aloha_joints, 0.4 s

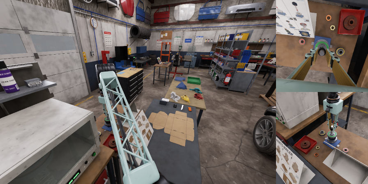R joints 43 63 64 0 52 -42, 766 -676 217, 0 0 -100, 0 100 0, 35. Torso joints 287. Camera 16 126 989, 36 -83 -43, -92 -40 0
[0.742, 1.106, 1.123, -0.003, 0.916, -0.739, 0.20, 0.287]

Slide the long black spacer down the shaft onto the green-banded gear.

[0.742, 1.144, 1.128, -0.003, 0.866, -0.739, 0.13, 0.287]
